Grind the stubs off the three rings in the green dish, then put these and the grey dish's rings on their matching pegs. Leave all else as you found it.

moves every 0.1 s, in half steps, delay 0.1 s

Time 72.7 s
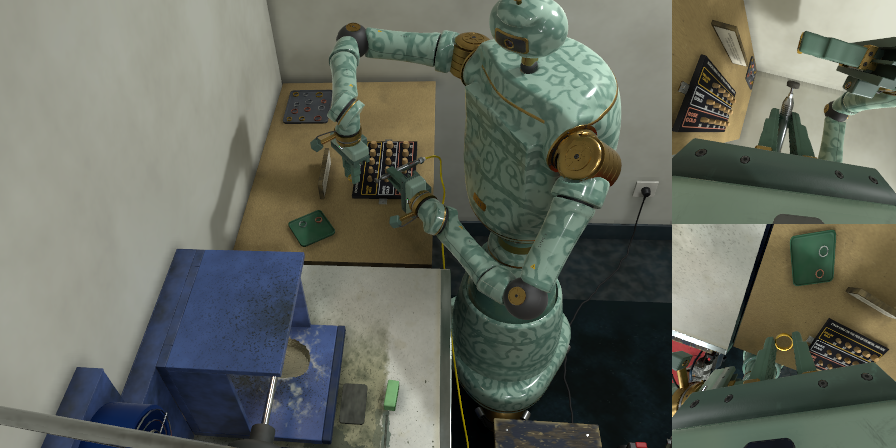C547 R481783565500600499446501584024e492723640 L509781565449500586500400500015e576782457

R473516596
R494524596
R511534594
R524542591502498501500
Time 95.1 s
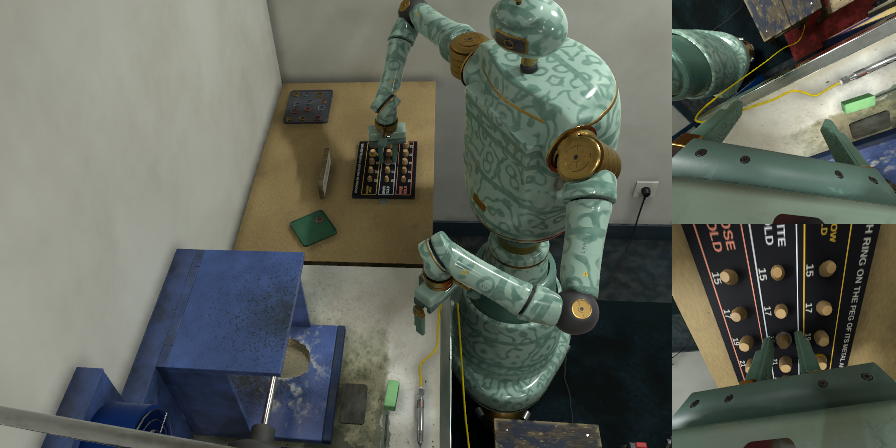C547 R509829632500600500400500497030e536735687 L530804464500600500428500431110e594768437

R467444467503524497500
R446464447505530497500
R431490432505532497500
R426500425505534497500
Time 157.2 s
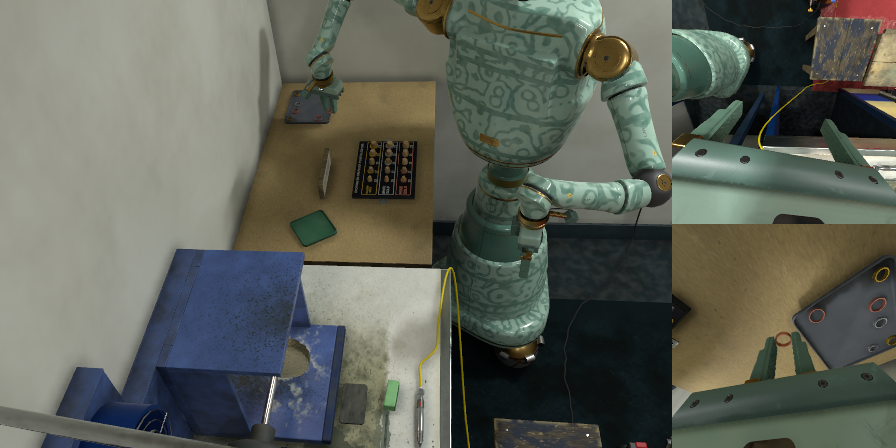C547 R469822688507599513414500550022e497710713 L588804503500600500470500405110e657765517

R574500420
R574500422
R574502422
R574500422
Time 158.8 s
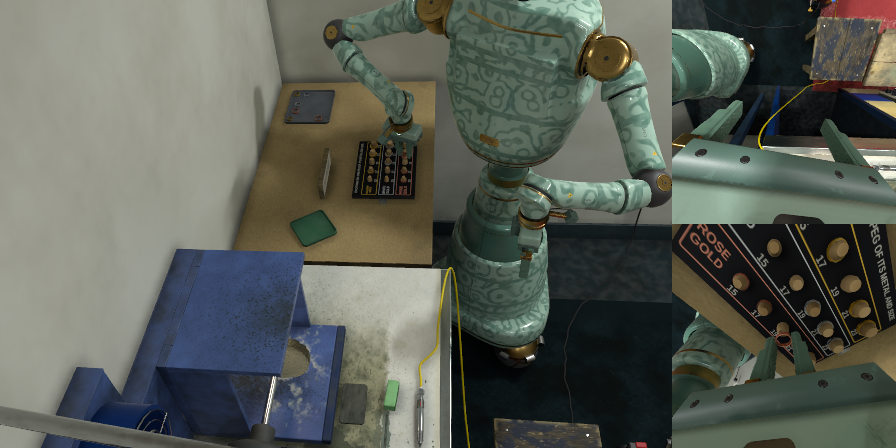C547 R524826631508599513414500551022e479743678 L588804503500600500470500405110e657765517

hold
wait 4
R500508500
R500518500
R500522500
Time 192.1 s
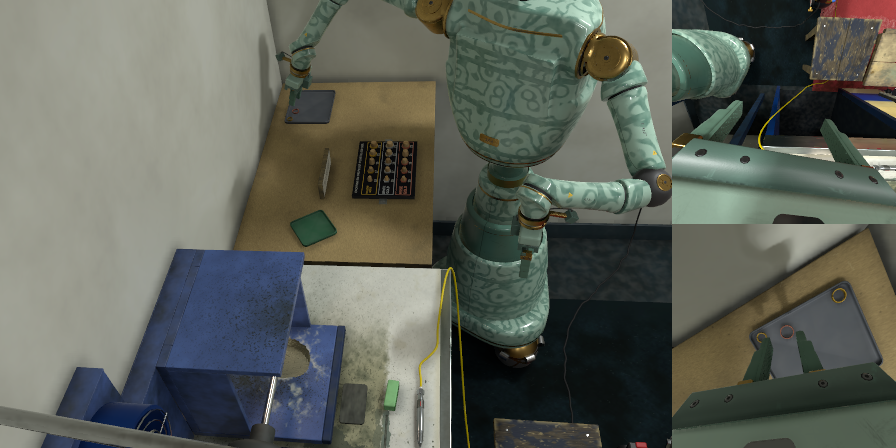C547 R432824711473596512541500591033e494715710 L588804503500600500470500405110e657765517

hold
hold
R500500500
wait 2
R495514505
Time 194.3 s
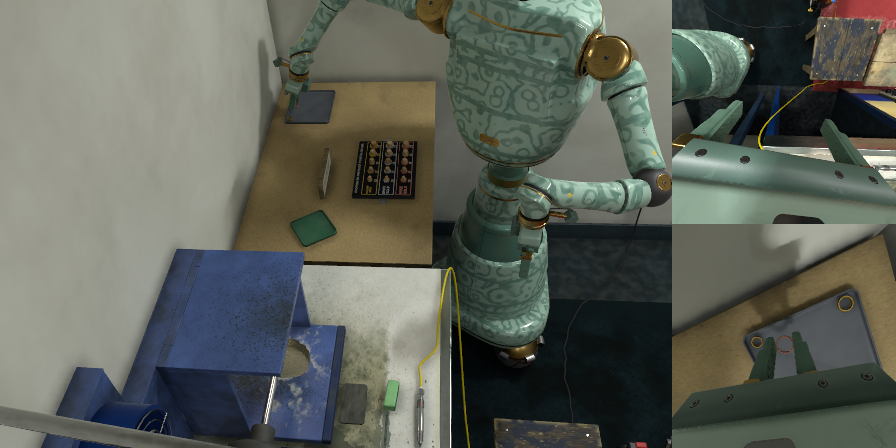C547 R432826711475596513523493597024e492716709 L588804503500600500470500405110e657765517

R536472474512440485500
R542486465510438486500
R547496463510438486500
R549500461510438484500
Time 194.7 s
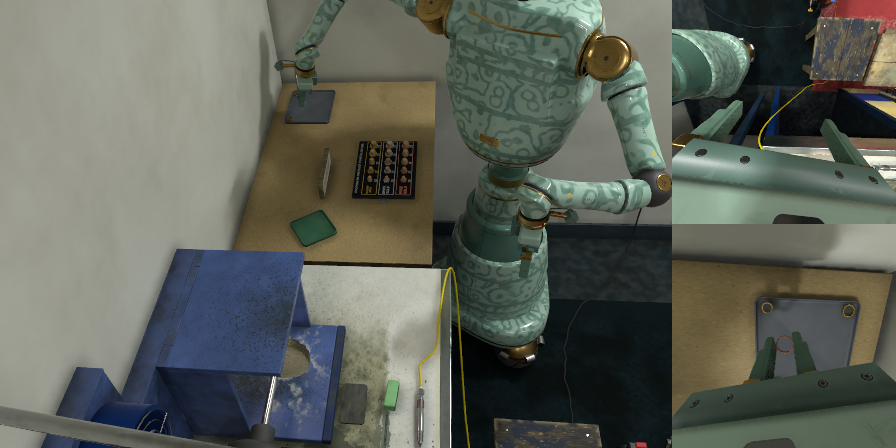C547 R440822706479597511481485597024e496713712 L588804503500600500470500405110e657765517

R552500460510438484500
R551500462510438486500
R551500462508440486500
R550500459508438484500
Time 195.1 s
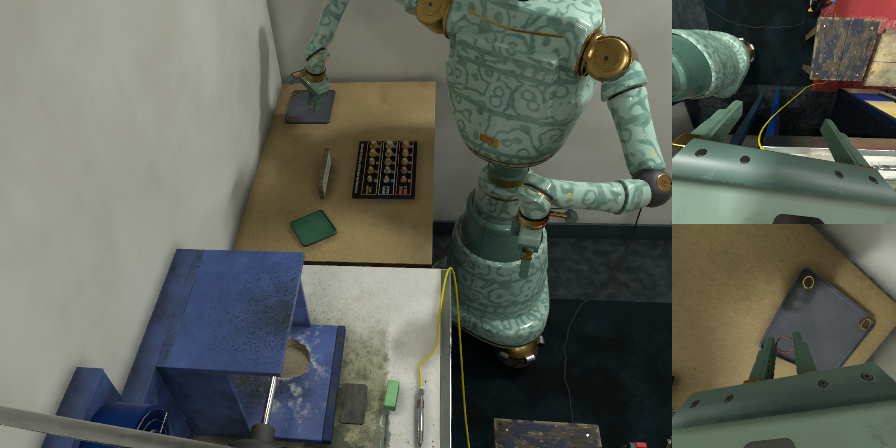C547 R453822696485598510432483572024e497708713 L588804503500600500470500405110e657765517

R549500463510438484500
R549500463510438486500e500498500
R549500461508440486500
R551500464508440486500
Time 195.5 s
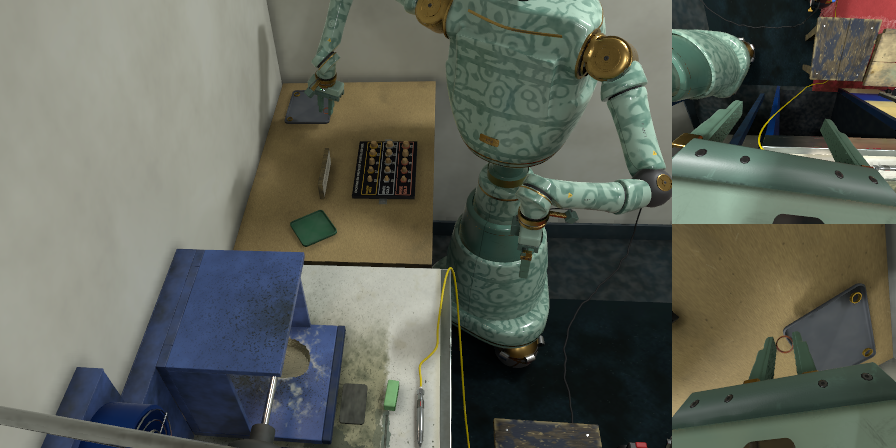C547 R464822688491599512406488531024e497707712 L588804503500600500470500405110e657765517

R551500464510438484500
R549500461510438486500
R549500463508440486500
R549500463504440485500
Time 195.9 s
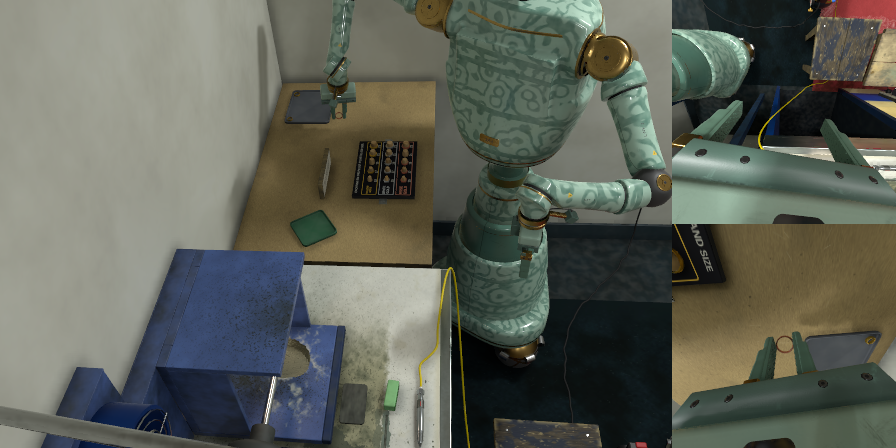C547 R475822680496599516402498483024e494708710 L588804503500600500470500405110e657765517

R549500461502438484500
R550500459502438484500
R549500461500440484500
R551500462498438483500
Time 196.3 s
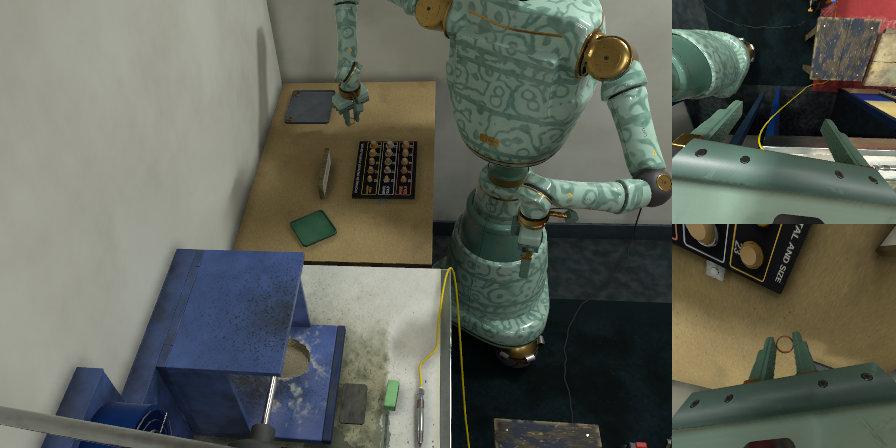C547 R485822672499599516417508444024e492710708 L588804503500600500470500405110e657765517

R551500462498438483500
R551500464498440483500
R549500463497438481500
R549500461497438481500
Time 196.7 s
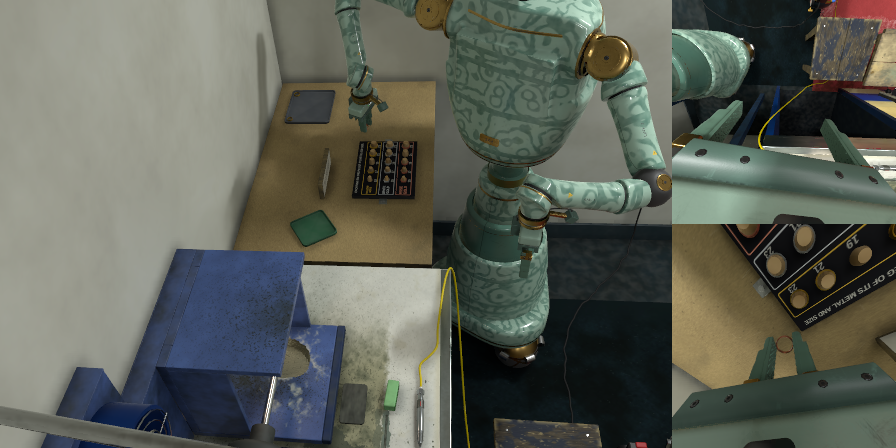C547 R498822663506599515460516410024e489715705 L588804503500600500470500405110e657765517

R549500461496438483500
R551500462496438483500
R551500464498440483500
R549500463498440483500
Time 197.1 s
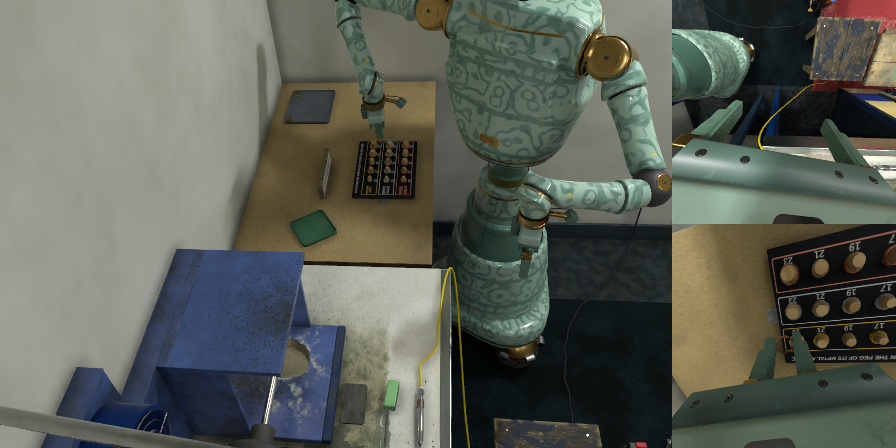C547 R509822654512598517508516402024e486724701 L588804503500600500470500405110e657765517

R549498463496438483500
R549498463496440483500e486550465
R548500465496440483500
R542506467496442483500
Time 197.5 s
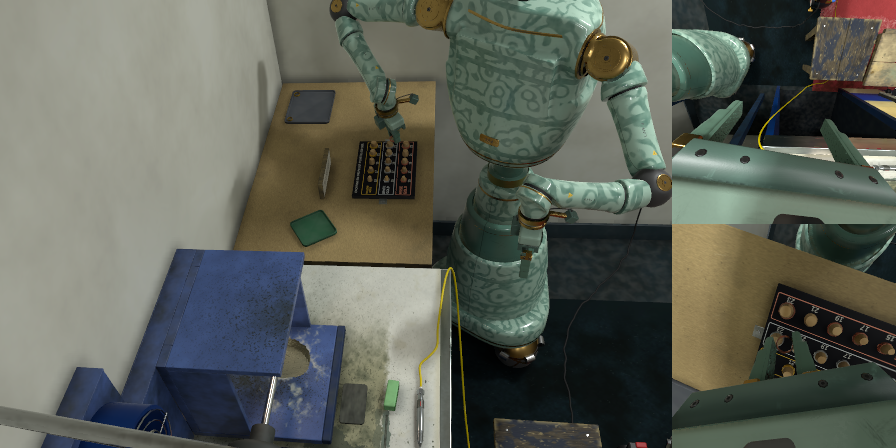C547 R520822646516597520554509416024e484736694 L588804503500600500470500405110e657765517

R536514474496448484500
R525518482497462489500
R515514489496476491500
R507508496497486495500
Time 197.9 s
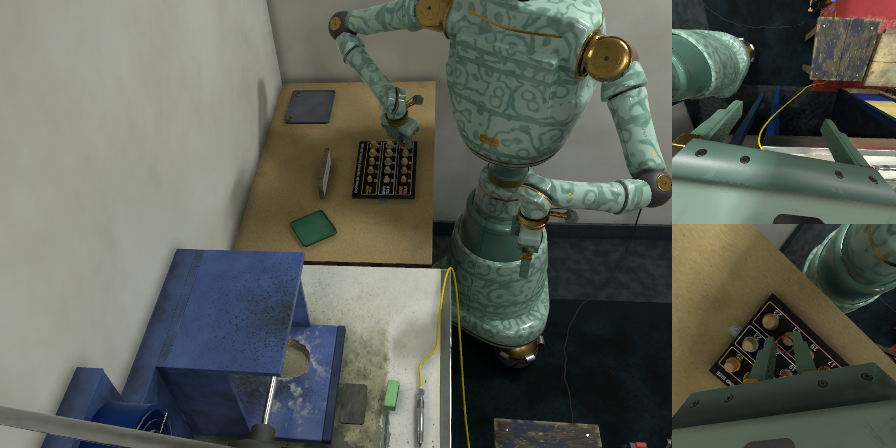C547 R526825642519595523577500436024e483743688 L588804503500600500470500405110e657765517

hold
hold
hold
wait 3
R499510502
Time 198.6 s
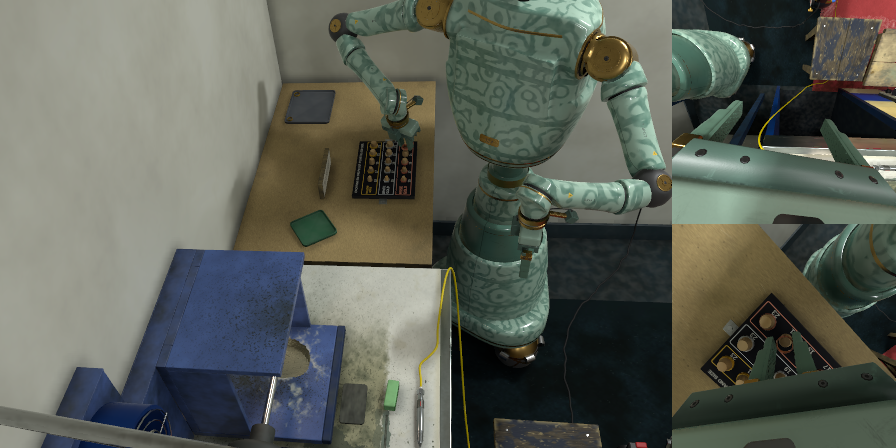C547 R526826642518596523578500438024e483744687 L588804503500600500470500405110e657765517

R499518502
R499520502
R500522500
R500522500
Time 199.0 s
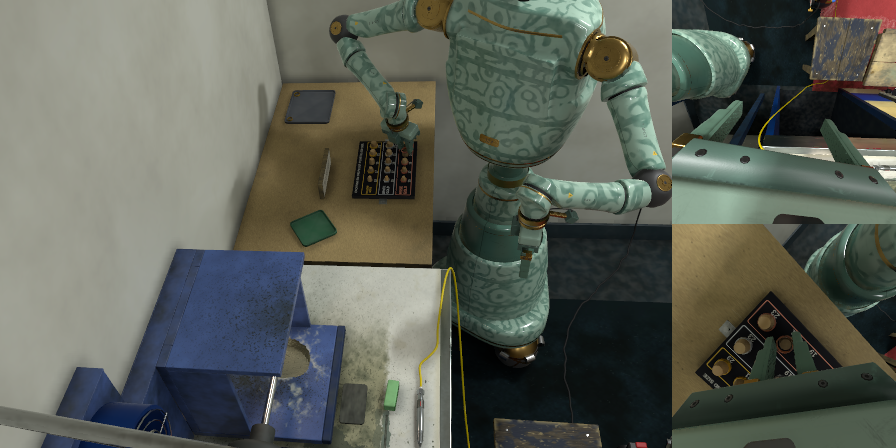C547 R526830642519596523578500438024e483746687 L588804503500600500470500405110e657765517

R499518502500500500510
R499510502500500500507
hold
hold
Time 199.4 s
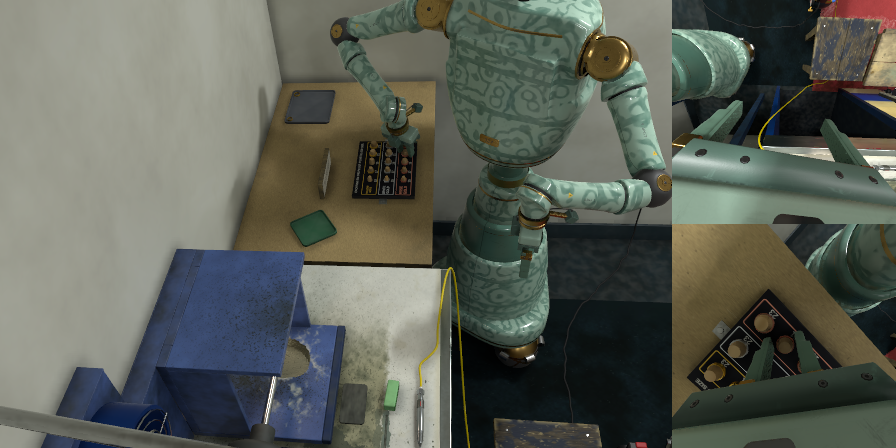C547 R526832642519595523578499438031e483747686 L588804503500600500470500405110e657765517

R500498500
R500484500
R498464501499504502500
R487444509498522508500
R472436520499542512500
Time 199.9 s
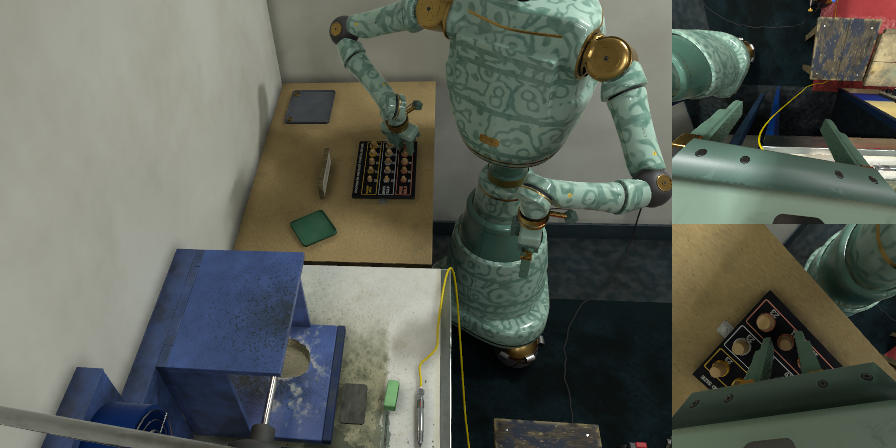C547 R525827642518596522576500435031e483742690 L588804503500600500470500405110e657765517

R452454533497554512500
R433478545493562511500
R423492550493564511500
R420498554494564509500
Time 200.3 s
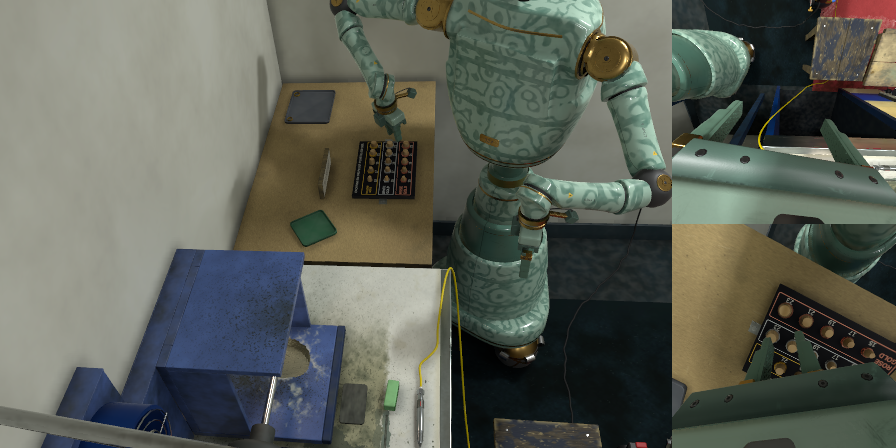C547 R513819650517598511542503409031e487721703 L588804503500600500470500405110e657765517

R418500553494564509500
R420498552494564509500
R420498552492562508500
R418500553492564508497e527466522
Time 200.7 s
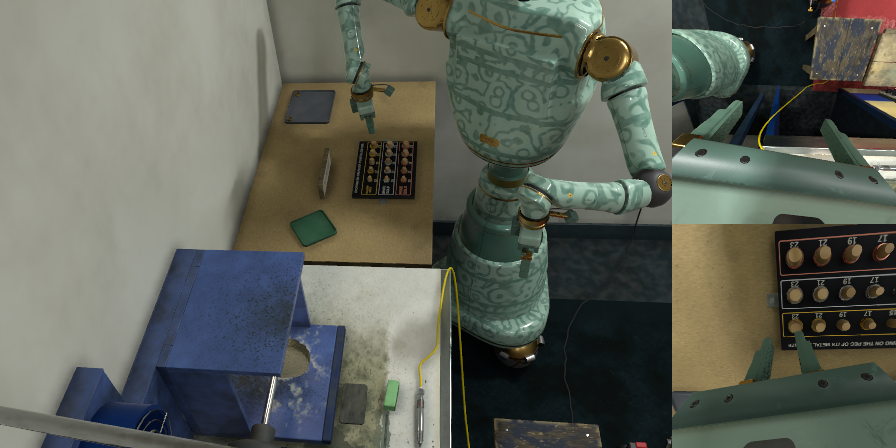C547 R497819660514599501499501400031e492710708 L588804503500600500470500405110e657765517

R416500555492564506497e526478521
R418498553491564502500
R420498554490562499500
R420500552488562497494
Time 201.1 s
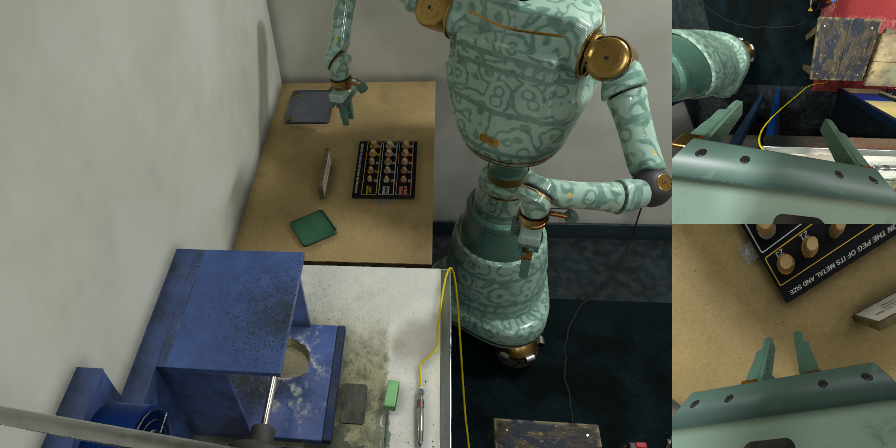C547 R476819673507599488447493416028e498704712 L588804503500600500470500405110e657765517

R420500554487564495500
R420498554486564492496
R420498552486562492500
R421500550486562492496
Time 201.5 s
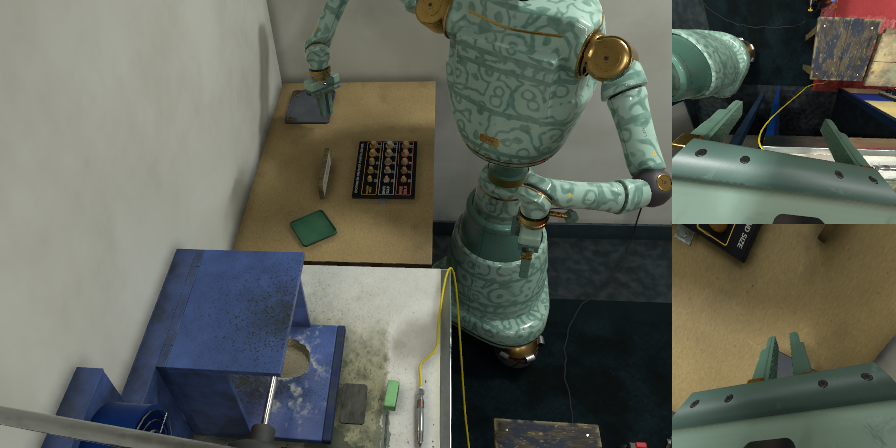C547 R457819685503597476413490451018e498709714 L588804503500600500470500405110e657765517

R419500551486564492500
R420500552486562492497
R425502549486560490500
R435508543486552490500
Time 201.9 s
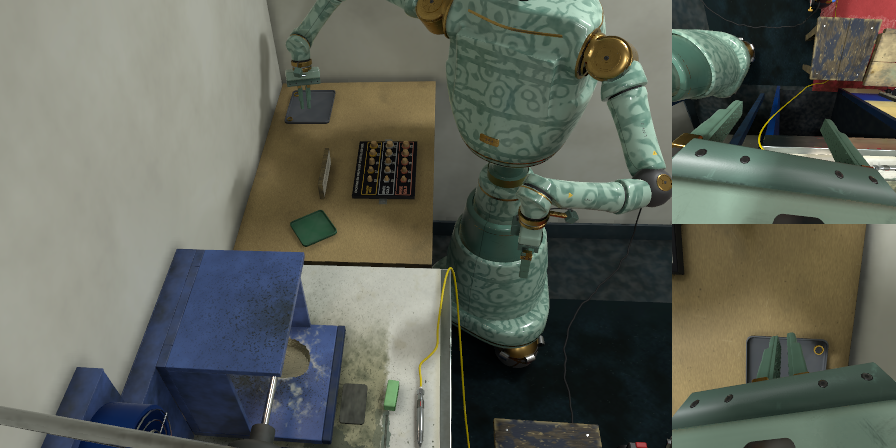C547 R439819696495594465400494498011e493718709 L588804503500600500470500405110e657765517

R453514531489540493500
R471518515493526496500
R488514507497514497500
hold
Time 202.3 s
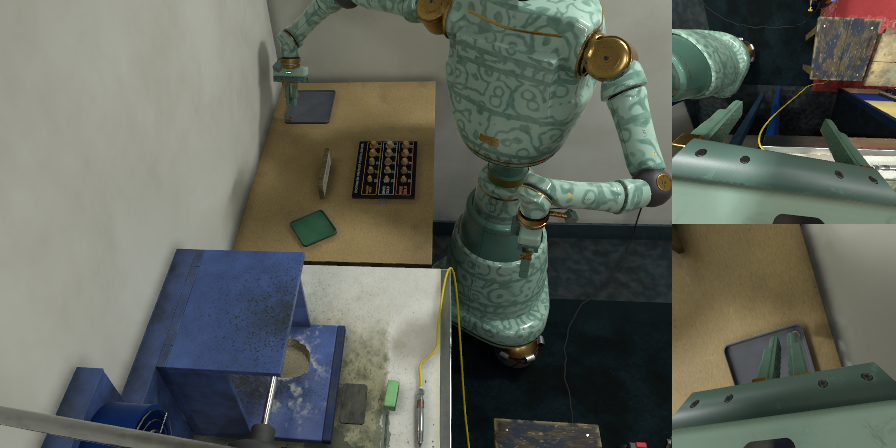C547 R430822701491591460403501524011e487726702 L588804503500600500470500405110e657765517

hold
hold
hold
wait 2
R500510492
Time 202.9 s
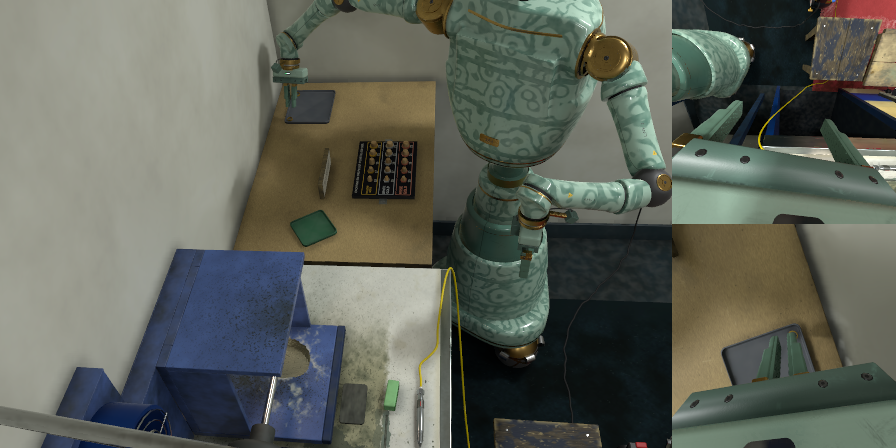C547 R430822702490591460403501525011e487726702 L588804503500600500470500405110e657765517

R498522483
R498538485
R498550491
R499544498
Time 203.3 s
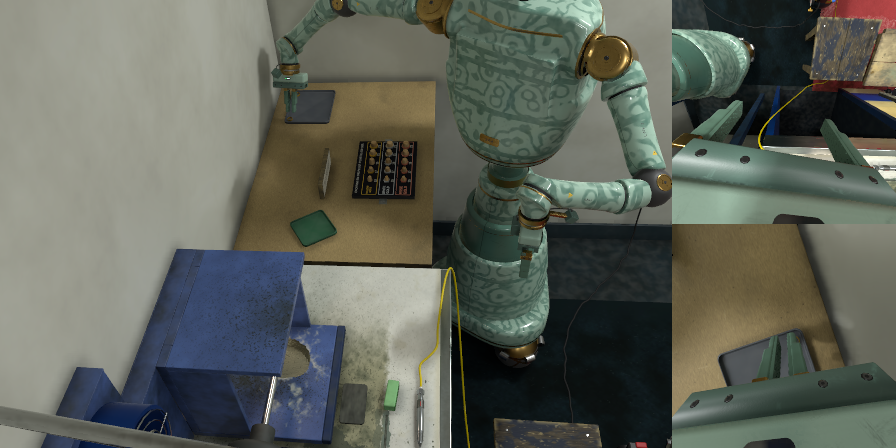C547 R429829699491591460403501525011e485733697 L588804503500600500470500405110e657765517

R500530500
R500514500
R502504501
R507502498
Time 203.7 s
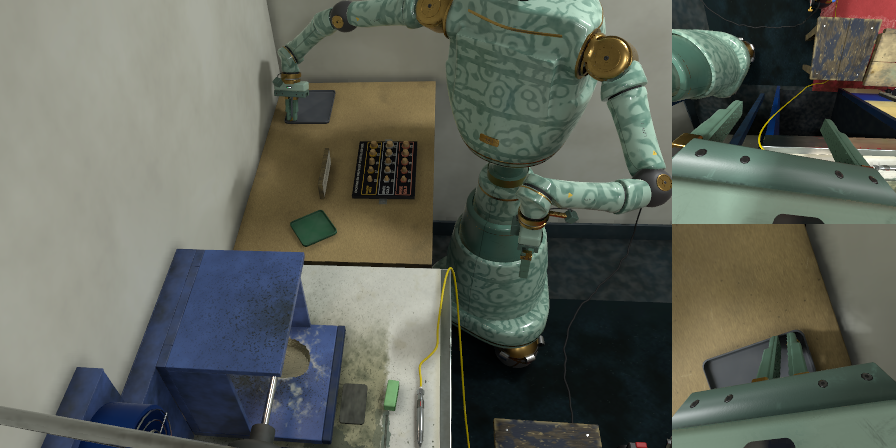C547 R429834699490591460403501525011e485738695 L588804503500600500470500405110e657765517

R511500497
R516500496
R516500496
hold
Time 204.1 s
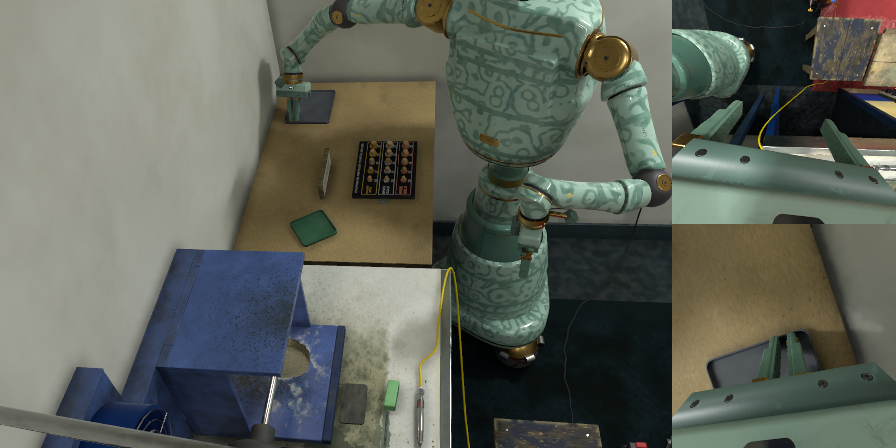C547 R432834698490591460403500525011e485734697 L588804503500600500470500405110e657765517

hold
hold
R501484502
R499468502504498501509
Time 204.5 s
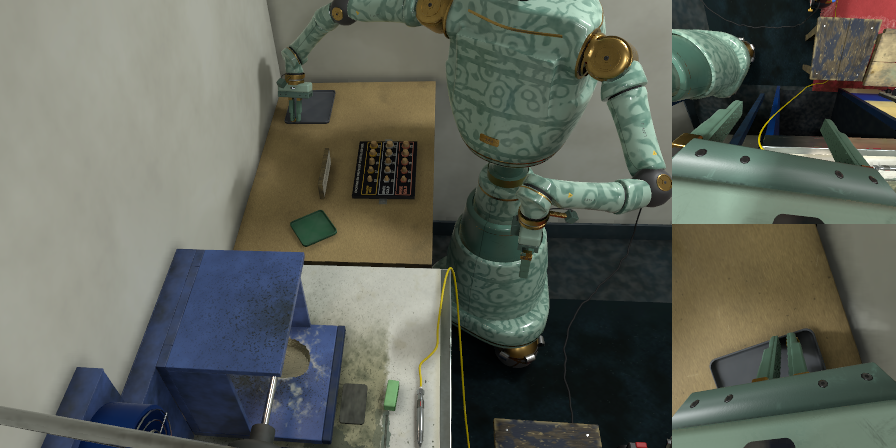C547 R433834698491591460403501525011e485732698 L588804503500600500470500405110e657765517

R501464504517494496500
R502468507531490493515
R496472509539486494500
R489480512543484493500
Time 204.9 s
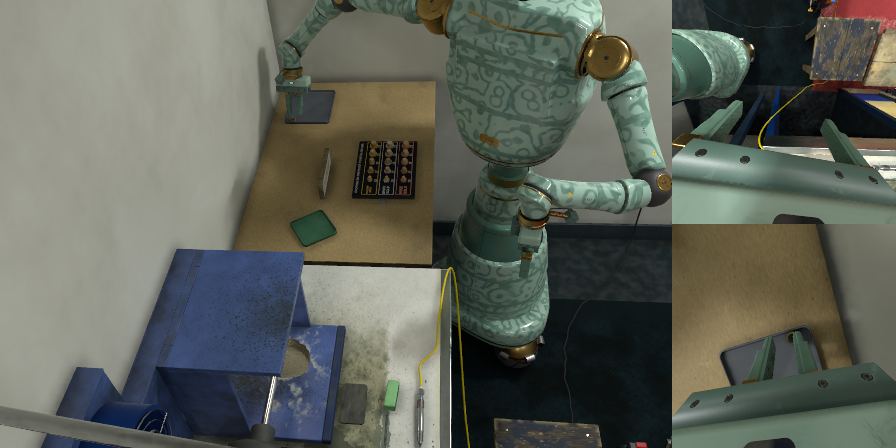C547 R432827699495597475402499519026e488723704 L588804503500600500470500405110e657765517

R486488513539488494500
R489496510528492495500
R495500505516494496500
R499500504
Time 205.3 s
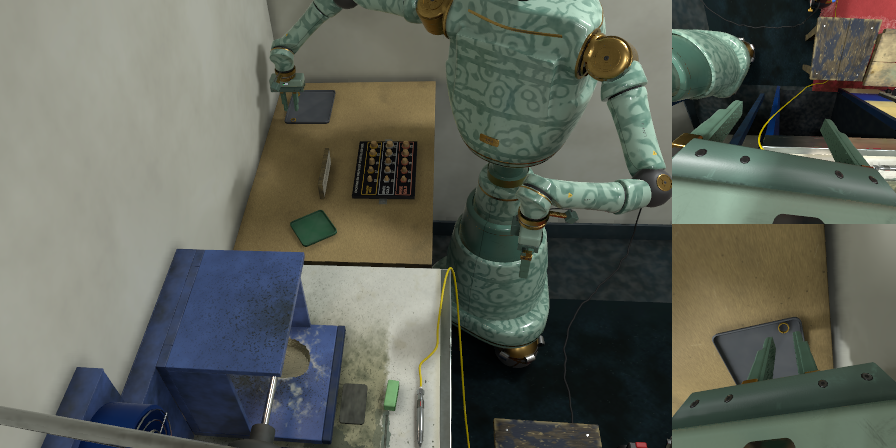C547 R430825700500600499401500511026e487724702 L588804503500600500470500405110e657765517

hold
hold
hold
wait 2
R502514501
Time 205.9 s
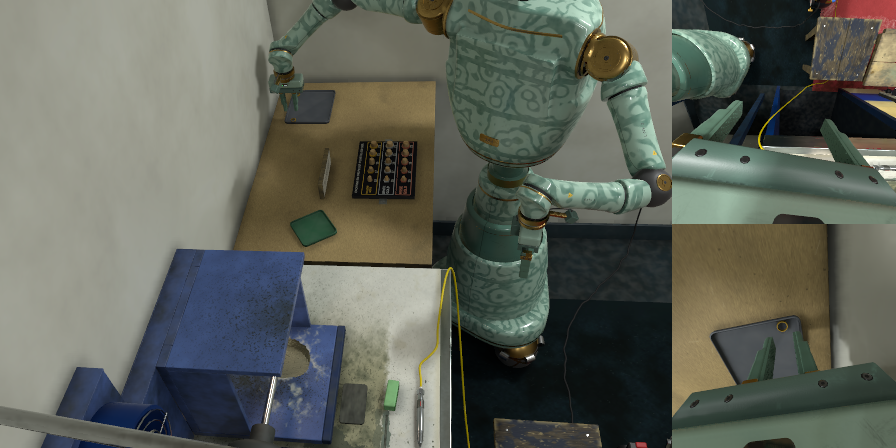C547 R430825701500600500401500510026e487724702 L588804503500600500470500405110e657765517

R504530499
R504538499
R502536501
R500530500
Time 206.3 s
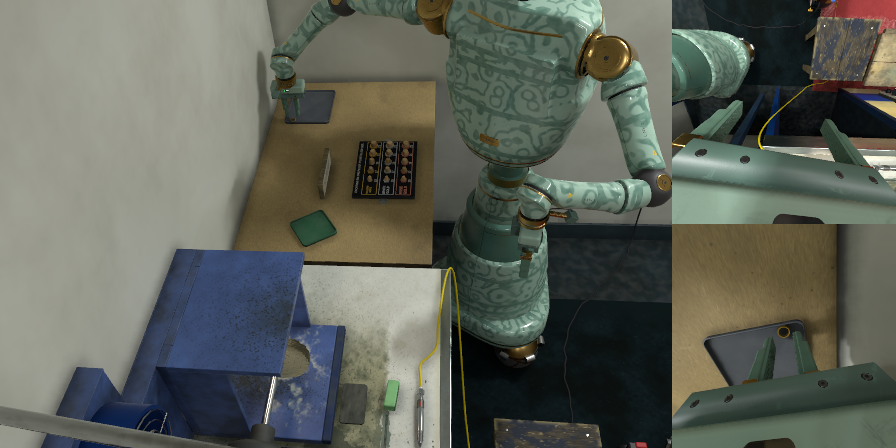C547 R430832701500600500401500510026e484728698 L588804503500600500470500405110e657765517

R500526500
R502514501
hold
R500500500
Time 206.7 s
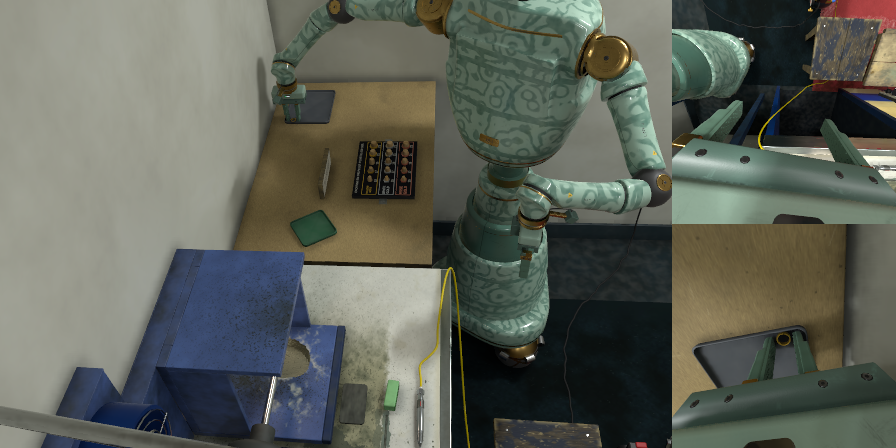C547 R431836701500600500401500510026e483731695 L588804503500600500470500405110e657765517

hold
R500500500500500500474
hold
hold
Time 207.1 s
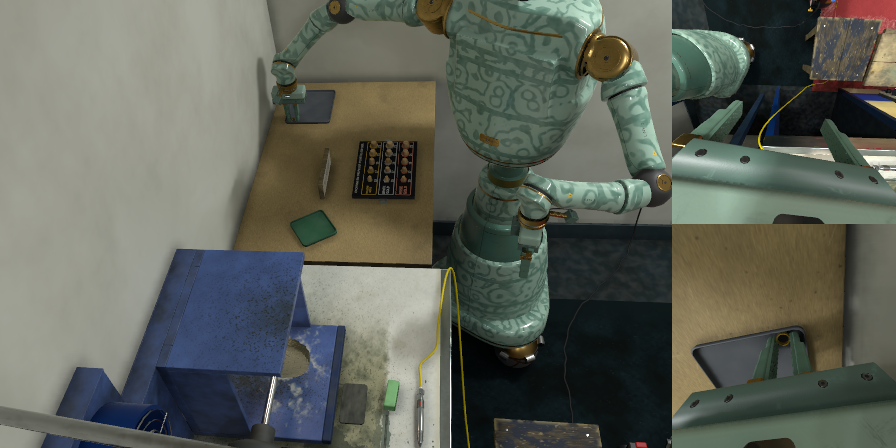C547 R430836701500600500401500510018e483731695 L588804503500600500470500405110e657765517

hold
R502490499
R502472499
R510452492
R525438475
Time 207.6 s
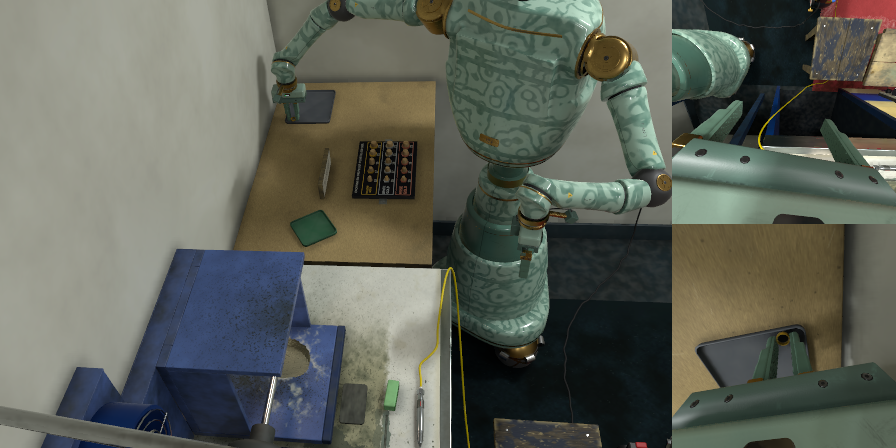C547 R431832700500600500401500510018e485726700 L588804503500600500470500405110e657765517

R545446460
R569472450
R583492443
R586500440e528480528
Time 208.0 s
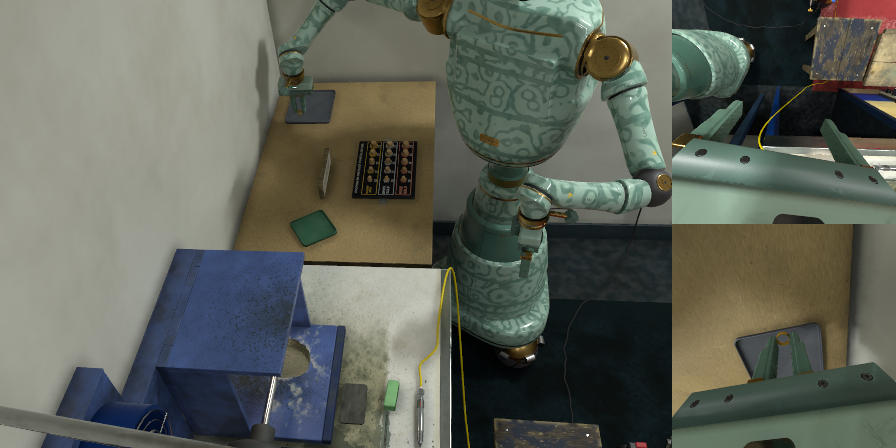C547 R443823691500600500401500510018e493717710 L588804503500600500470500405110e657765517

R588500438
R586500438
R584502439500500500500
R579500434
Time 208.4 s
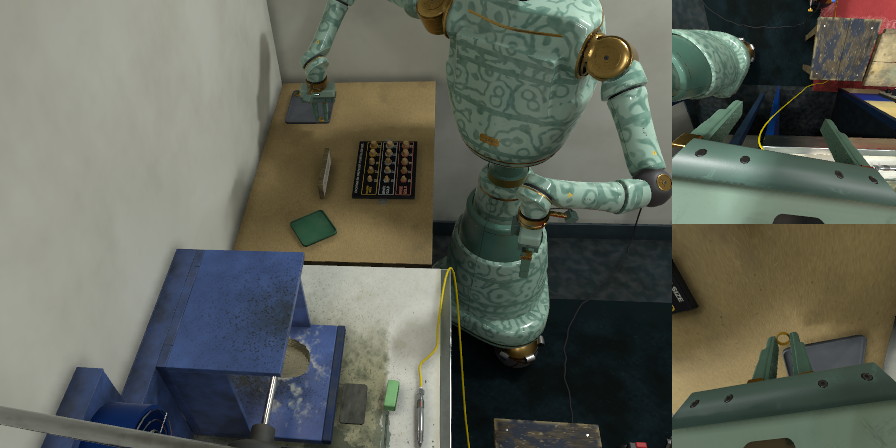C547 R460823680500600500401500510018e496714713 L588804503500600500470500405110e657765517

R571500425
R562500419
R554500411
R547500407
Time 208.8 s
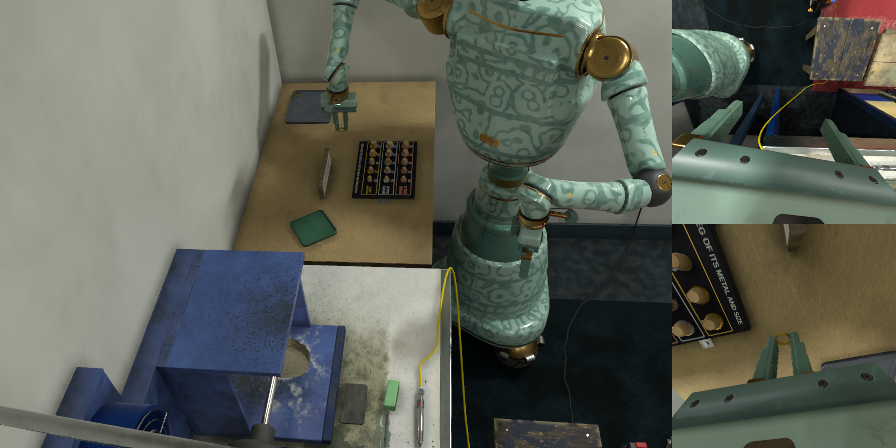C547 R477823661500600500401500510018e492717709 L588804503500600500470500405110e657765517

R540500403
R534500401
R532500401498500499500
R529500402
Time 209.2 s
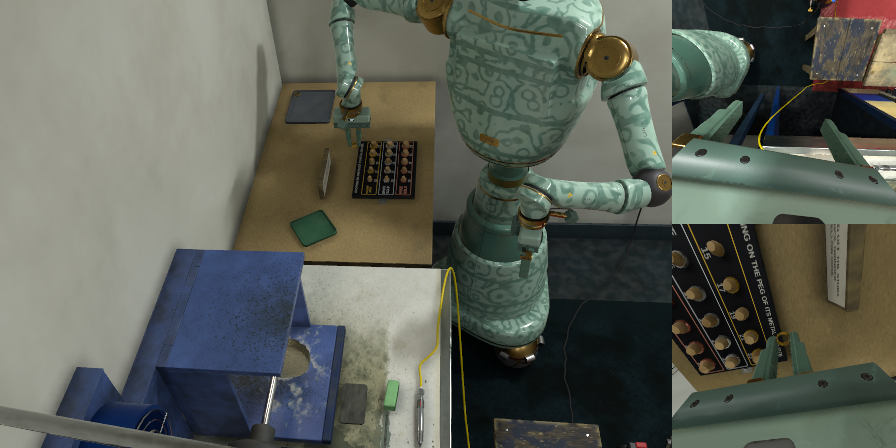C547 R486823639500600500401500510018e483726697 L588804503500600500470500405110e657765517

R529500404e462538422
R529504411
R524510432
R519518457
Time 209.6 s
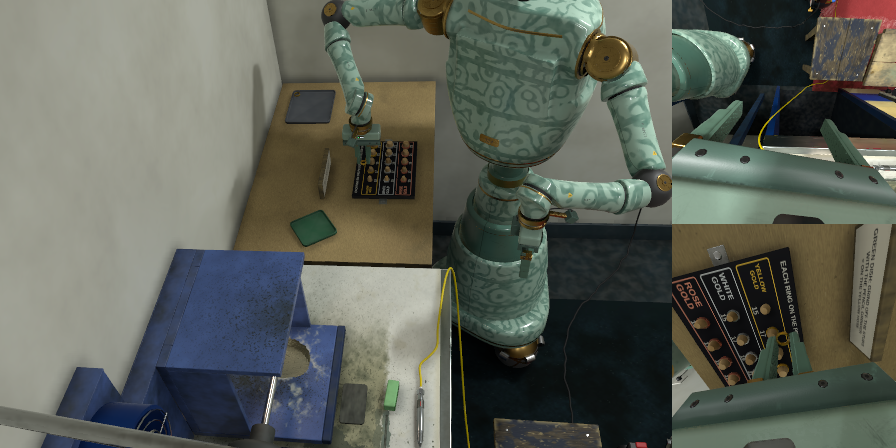C547 R493824619500600500401500510018e477735680 L588804503500600500470500405110e657765517

R511518480
hold
hold
R500500500
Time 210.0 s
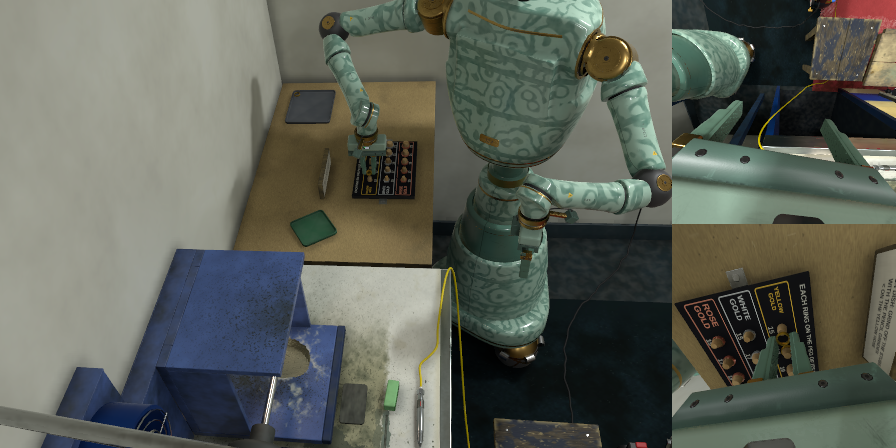C547 R495827615501600500401501510018e476737677 L588804503500600500470500405110e657765517

hold
hold
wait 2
R503510497
R503522495
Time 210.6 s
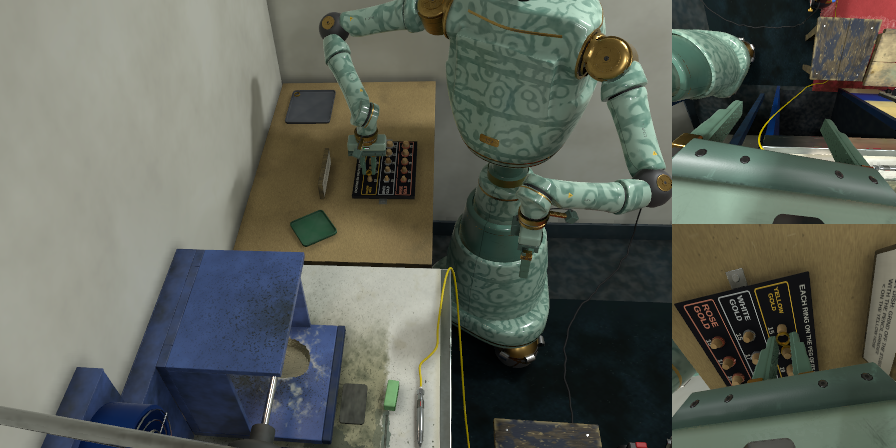C547 R495828615501600500401501510018e476737676 L588804503500600500470500405110e657765517

R501526496
R500524500499502502510
R502516501499500502507
R502504501500500500500
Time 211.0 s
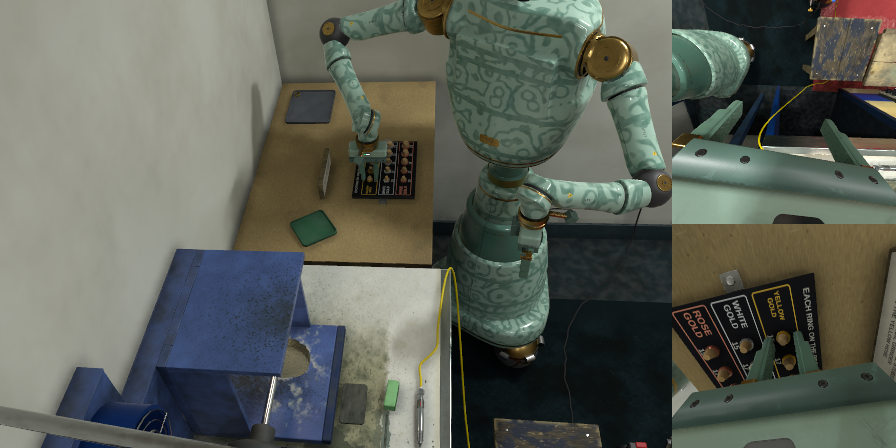C547 R496833614500600500401500511025e477740674 L588804503500600500470500405110e657765517

hold
hold
R500500500
R500496500
R500480500
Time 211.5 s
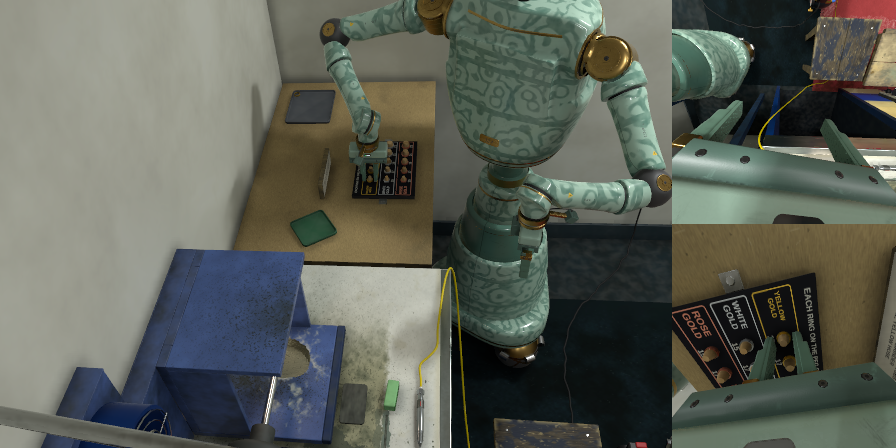C547 R496833614500600500401500511025e477740674 L588804503500600500470500405110e657765517

R499462504499502502500
R491444518499512504500
R481434541498522506500
R468454566496528507500
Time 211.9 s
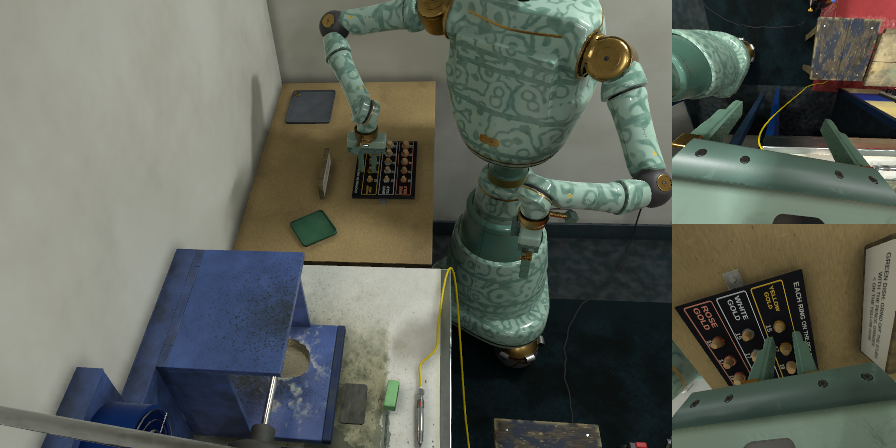C547 R494823617498600500401498517025e477736678 L588804503500600500470500405110e657765517

R460482585494530507497
R455496594494530507500
R452500597494530507500
R452500597494530509500
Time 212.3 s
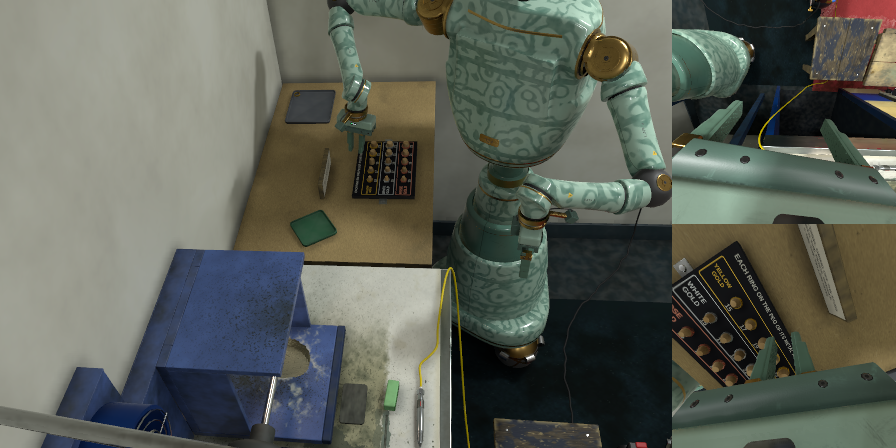C547 R483819638492600496409494542022e486723701 L588804503500600500470500405110e657765517

R453498595494532509500
R455498596494530507500
R455498594494530507497e548468546
R453500595494530509500
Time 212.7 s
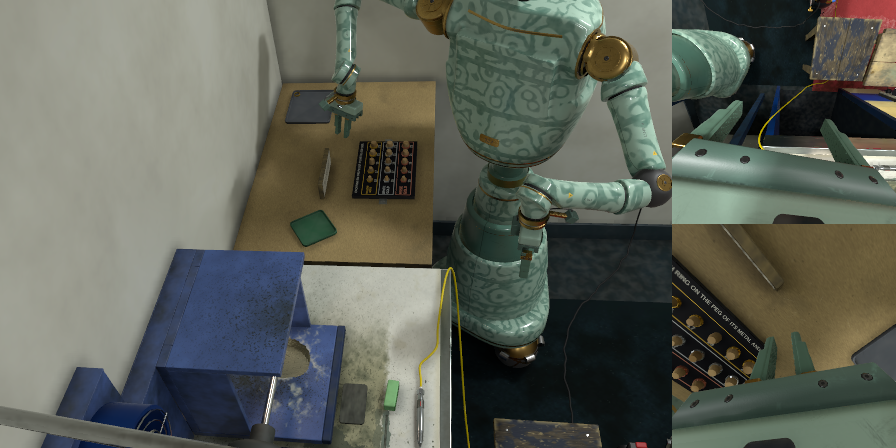C547 R472819659485599494422492562018e496714713 L588804503500600500470500405110e657765517

R453500595494530509500
R454500598494530507500
R455498596494530507500
R455498594494530509500
